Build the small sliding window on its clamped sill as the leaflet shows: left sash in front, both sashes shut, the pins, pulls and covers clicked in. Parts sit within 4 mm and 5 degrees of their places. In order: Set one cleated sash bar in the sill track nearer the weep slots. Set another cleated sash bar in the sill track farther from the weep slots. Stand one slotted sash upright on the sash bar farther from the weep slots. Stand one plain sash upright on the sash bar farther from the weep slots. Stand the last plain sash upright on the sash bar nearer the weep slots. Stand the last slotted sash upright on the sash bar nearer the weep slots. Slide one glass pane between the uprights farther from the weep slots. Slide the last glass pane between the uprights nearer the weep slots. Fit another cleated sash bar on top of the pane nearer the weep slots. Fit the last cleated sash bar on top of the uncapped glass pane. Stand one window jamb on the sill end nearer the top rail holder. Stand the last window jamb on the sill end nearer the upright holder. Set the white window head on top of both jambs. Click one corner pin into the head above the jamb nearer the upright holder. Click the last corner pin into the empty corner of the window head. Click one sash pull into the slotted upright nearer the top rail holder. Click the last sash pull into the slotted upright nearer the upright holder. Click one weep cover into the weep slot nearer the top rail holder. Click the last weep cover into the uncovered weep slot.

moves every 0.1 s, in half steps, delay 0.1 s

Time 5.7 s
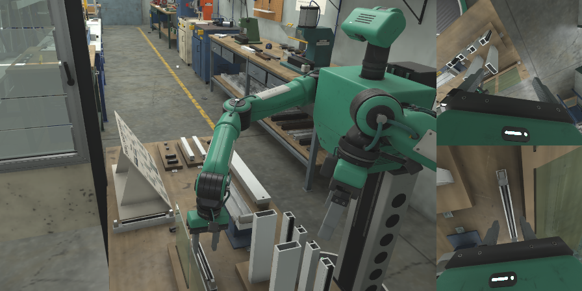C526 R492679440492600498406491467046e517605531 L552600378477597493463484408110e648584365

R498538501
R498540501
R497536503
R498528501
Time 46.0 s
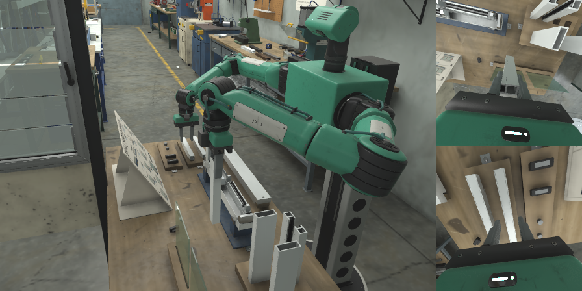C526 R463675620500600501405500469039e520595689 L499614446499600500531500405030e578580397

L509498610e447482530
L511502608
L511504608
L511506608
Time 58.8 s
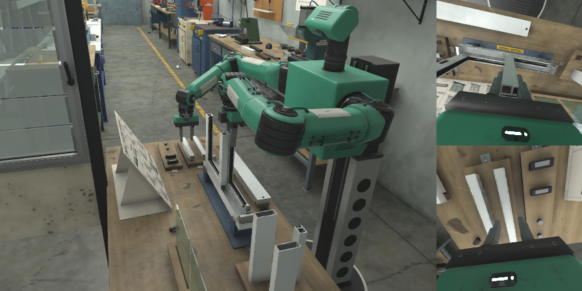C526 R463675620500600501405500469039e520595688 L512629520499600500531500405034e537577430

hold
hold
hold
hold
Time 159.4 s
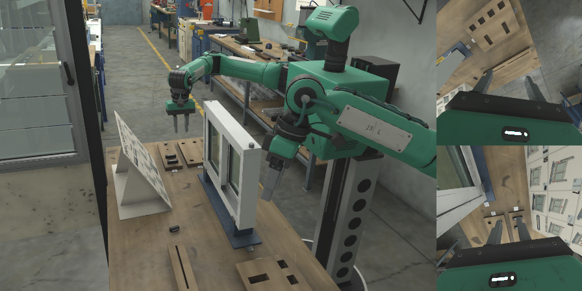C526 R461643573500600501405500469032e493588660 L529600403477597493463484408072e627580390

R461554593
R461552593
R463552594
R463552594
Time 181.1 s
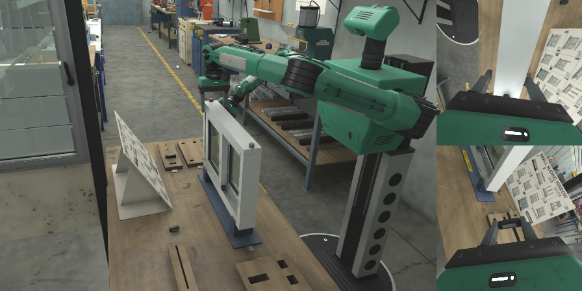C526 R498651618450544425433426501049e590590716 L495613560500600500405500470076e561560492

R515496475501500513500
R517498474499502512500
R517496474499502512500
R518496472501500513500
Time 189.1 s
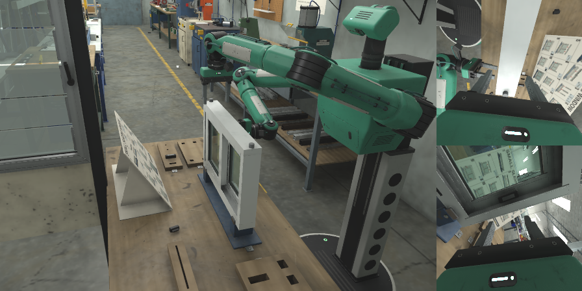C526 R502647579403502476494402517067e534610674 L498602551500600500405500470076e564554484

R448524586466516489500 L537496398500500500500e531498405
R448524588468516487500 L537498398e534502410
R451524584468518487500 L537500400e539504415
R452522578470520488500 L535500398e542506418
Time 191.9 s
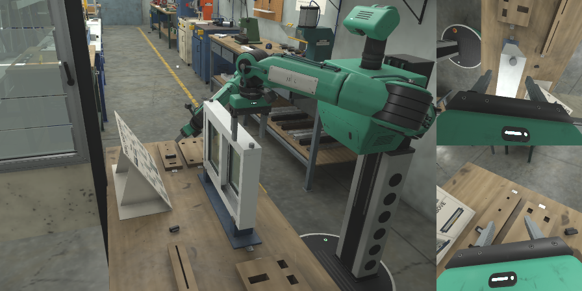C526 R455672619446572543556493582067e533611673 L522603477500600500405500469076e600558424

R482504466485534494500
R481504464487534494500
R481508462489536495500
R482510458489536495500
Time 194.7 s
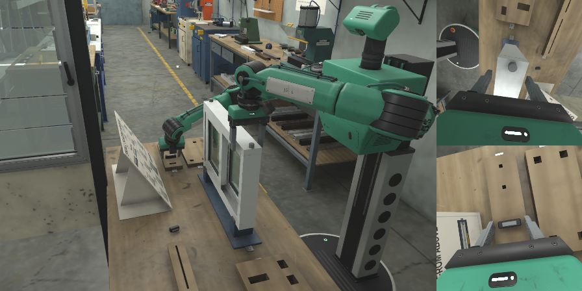C526 R445688603484586549595500531067e522623637 L522612477500600500405500469076e599562423

L502502501
hold
R502496501500500500473
hold
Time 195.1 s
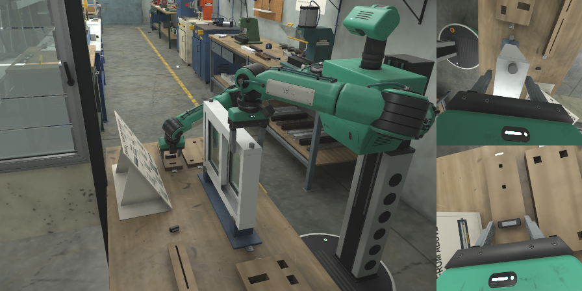C526 R445688603484586549595500531063e522623637 L522613477500600500405500469076e599562423

hold
hold
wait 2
R502480501
R503458503500498500500e496480507
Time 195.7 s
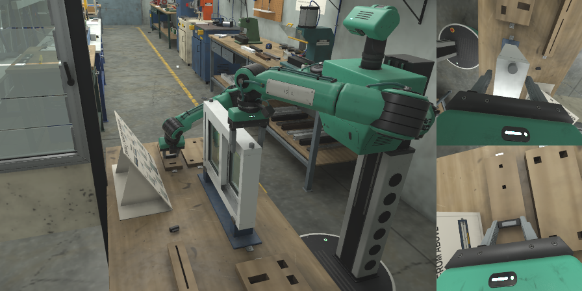C526 R445687603484586549595500531049e522622637 L522613477500600500405500469076e599562423

R504440507500490500500e496466524
R509432513502482501500e499468535 L504498501
R513432520504472501500e504470549
R516436525506466500500
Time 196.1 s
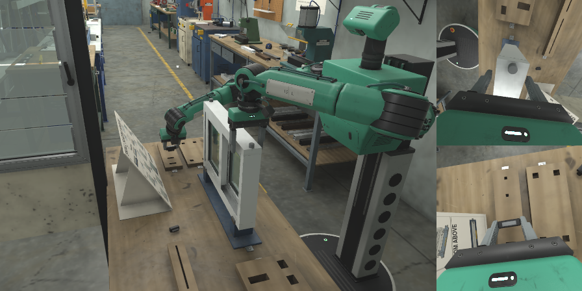C526 R446675604479585548592500540049e522617643 L522613477500600500405500469076e599562423

R521442528506462500500
R526444526508462500500
R531448525508462500500
R535452524511462499500
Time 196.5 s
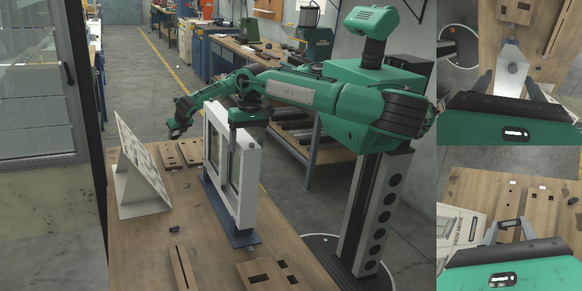C526 R450663610466583545577497564049e525611657 L522613477500600500405500469076e599562423

R539454523511464499500
R544458522512464501500
R546460521512464501500
R550462515513464499500
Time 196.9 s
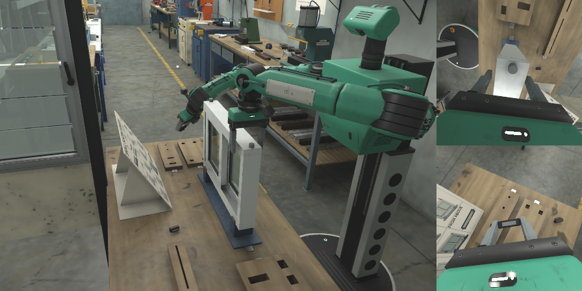C526 R458654614455579541557491582049e531606670 L522613477500600500405500469076e599562423

R551466509515464500500
R553470502516464500500
R555472496516466500500
R554476490516466500500
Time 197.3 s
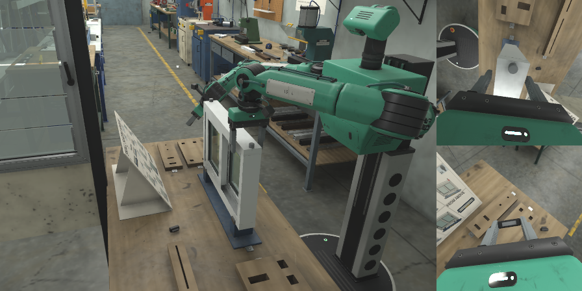C526 R469647616444575535534481592049e537602680 L522613477500600500405500469076e599562423

R556480484518466501500
R556484476518466501500
R554486469518466501500
R553490464518466501500e495488495
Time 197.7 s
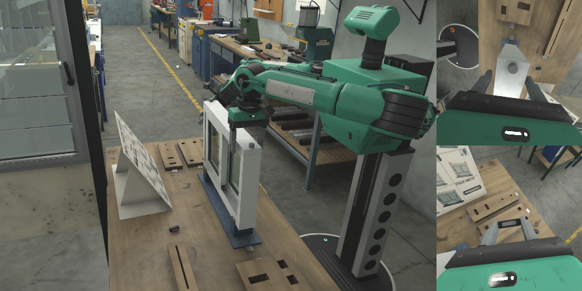C526 R480644612436571530510469595049e540600685 L522613477500600500405500469076e599562423

R552492458520466503500
R552494452520466503500
R549498447520468503500
R548500442519468505500
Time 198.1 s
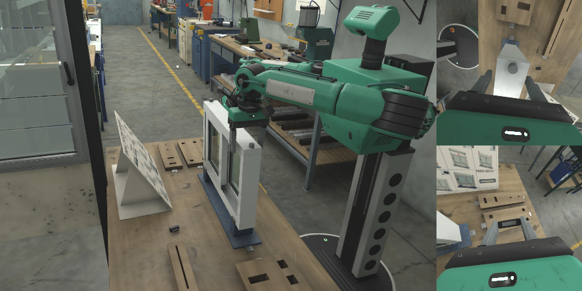C526 R491642603428565523487456589049e539598683 L522613477500600500405500469076e599562423

R546500436519468505500
R546500429519468507500
R545502425520468509500
R544504421520468509500
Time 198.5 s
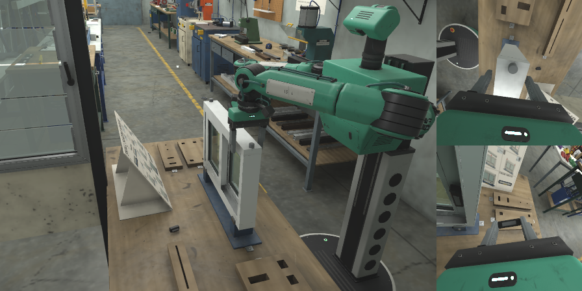C526 R500643588421559514470443576049e532599674 L522613477500600500405500469076e599562424

R542502418520468511500
R542500420517468513500
R540500420517468515500
R538500419517468515500
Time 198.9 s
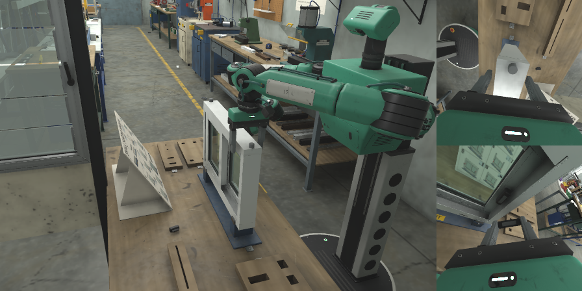C526 R509643571414551502460430559049e524601657 L522613477500600500405500469076e599562423

R536500419514468516500
R536500419514468518500
R535500414514468518500
R534500412512468518500
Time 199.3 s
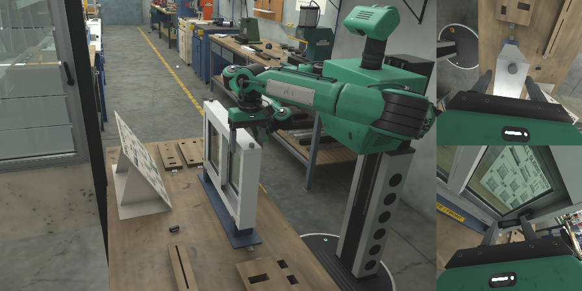C526 R516644554409540486458419541049e518601640 L522613477500600500405500469076e599562423

R532500409512468518500
R533500407509466519500
R531500405509466521500
R530500402509468521500
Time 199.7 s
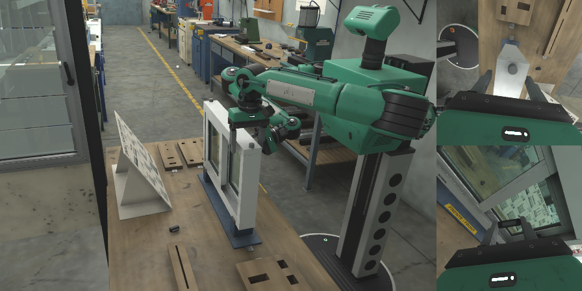C526 R523644534410530467462411524049e516599621 L522613476500600500405500469076e599562423

R532500397509468521500
R532498395506468522500
R533496397506470524500
R535494398506470524500
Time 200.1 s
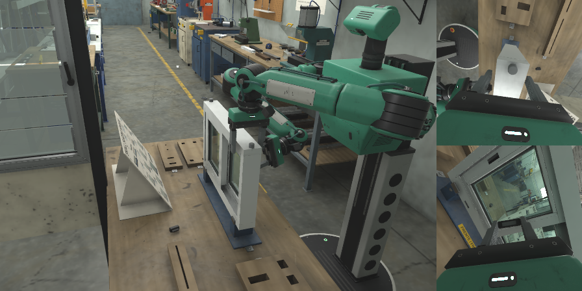C526 R529644512416517449474404511049e518596603 L522613476500600500405500469076e599562423

R537494398506470524500
R536494402506472524500
R528494408504474524500
R518494416505476522500
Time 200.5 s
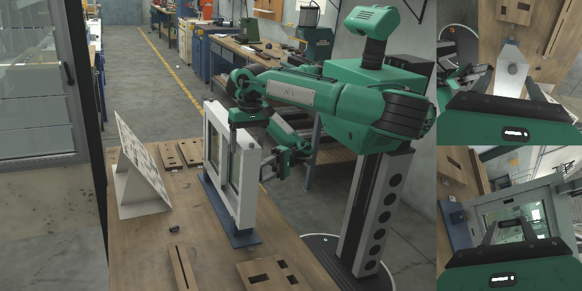C526 R536644490426506433490400502049e522593586 L522613476500600500405500469076e599562423

R499496440504482516500
R487496463502490509500
R487496486
hold
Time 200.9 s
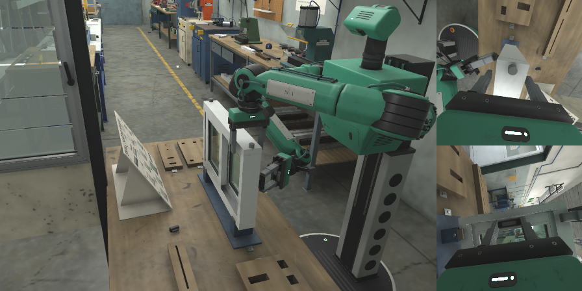C526 R536643478433500425500400500049e525590578 L522613476500600500405500469076e599562424

hold
R501498502
R499498502 L501498502500500500470
R494498498 L501498502
R488500497
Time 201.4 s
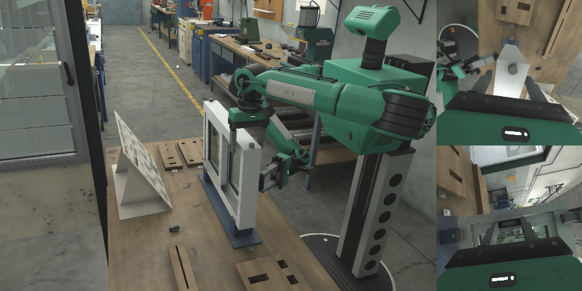C526 R536643478433500425500400500049e525590578 L522613476500600500405500469068e599562424

R486498496
R486498498
R486498498
R488498499
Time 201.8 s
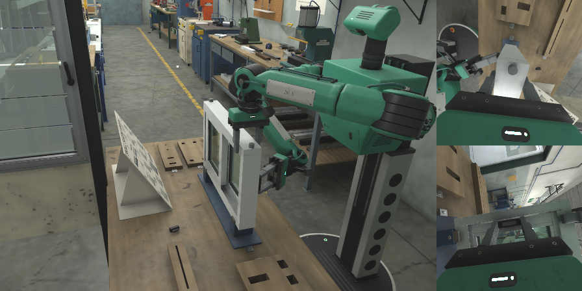C526 R533643476433500425500400500049e525589579 L522613476500600500405500469056e599562423

hold
hold
R501498502
hold
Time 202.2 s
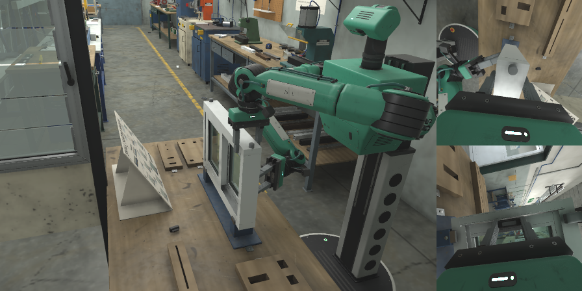C526 R531643476433500425500400500049e525589579 L522613476500600500405500469056e599562423

hold
hold
L501498504
R501498504
hold
L501498504
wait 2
R492498500 L503498503
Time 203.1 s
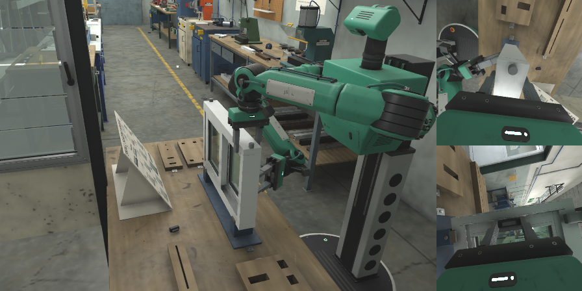C526 R531643476433500425500400500049e525589579 L522613477500600500405500469056e599562424

R480498497 L505498503
R472498495 L507498506
R465498493
R463498492 L507498506501500498500
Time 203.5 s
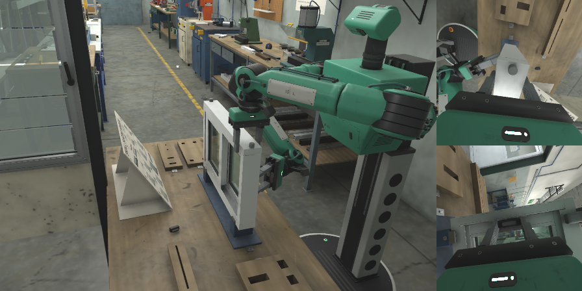C526 R530643476435500424500400500049e524589580 L522613477498600500405498469056e599562423

R465500493
R476500496
R489500501 L505500505
R501500504 L503498505
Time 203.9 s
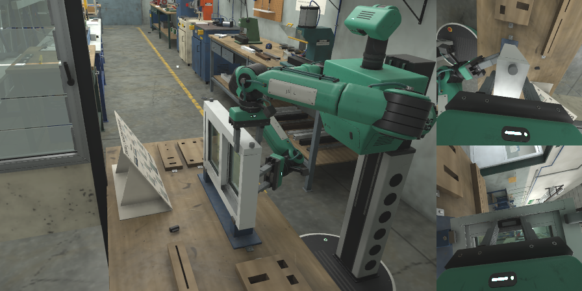C526 R531643476435500424500400500049e524589580 L522613477498600500405498469056e599562423

R511498507 L501498502
R513498507
hold
hold
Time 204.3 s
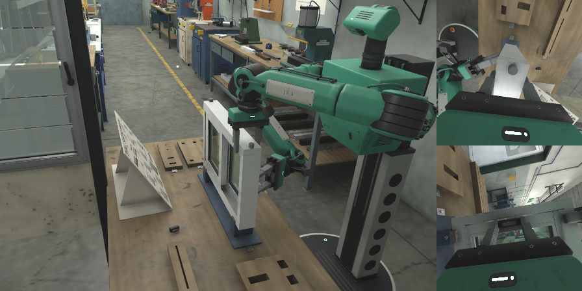C526 R531643476433500426500400500049e525589579 L522613477500600501405500469056e599562423

hold
R501498502 L501498504499500502520
R498498501
R496498501
hold
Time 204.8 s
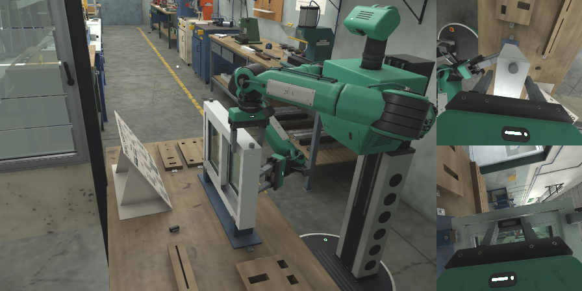C526 R531643476433500425500400500049e525589579 L522613477499600500405499469076e599562423

R501498498
R503498497
R503498497
R502498499500500500515
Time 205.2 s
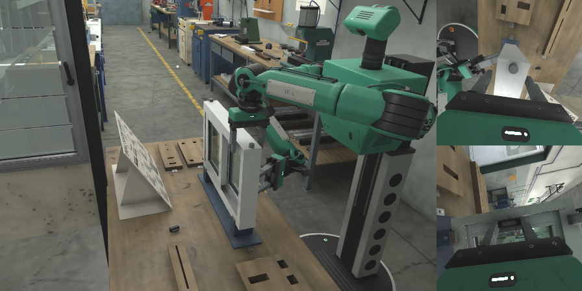C526 R531643476433500426500400500049e525589579 L522613477499600500405499469076e599562423

hold
hold
hold
hold
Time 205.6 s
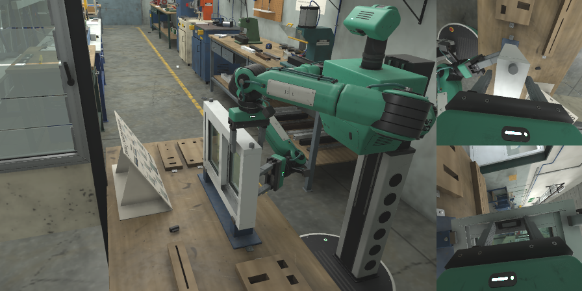C526 R531643475433500426500400499064e525589578 L522613477499600500405499469076e599562423

hold
R516498519e499496502 L501478502
R530498537 L501460502
R533498554496500499500 L503450503500498500500
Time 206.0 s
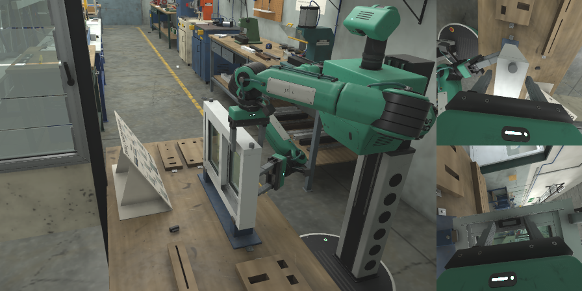C526 R533643477433501426500400499064e525589579 L522610476499600500405499469076e599561424

R526498565489502495500 L506456500
R506498572480504489500 L517468482499490502500
R486498575473506485500 L531480461499482504500e542496474
R472498575467508483500 L547490438500474506500e565504457
